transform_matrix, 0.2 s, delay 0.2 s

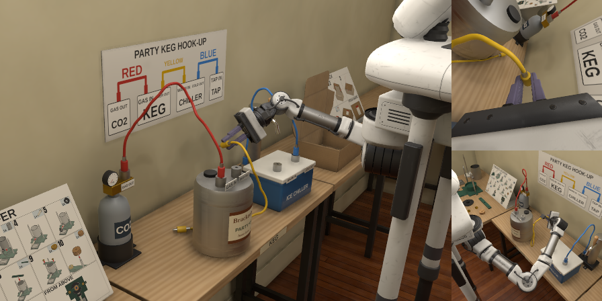R 752 14 249, 28 82 -50, 45 35 83, 17. Base. Camera -234 1215 828, 59 -72 -36, -76 -65 4
matrix: -0.849 0.445 0.284 0.752 0.456 0.346 0.820 0.014 0.267 0.826 -0.496 0.249; gripper: 0.017
base: 0.000 0.000 0.000

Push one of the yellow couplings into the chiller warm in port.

matrix: -0.509 0.756 0.411 0.714 0.620 -0.009 0.784 -0.049 0.596 0.655 -0.464 0.253; gripper: 0.000
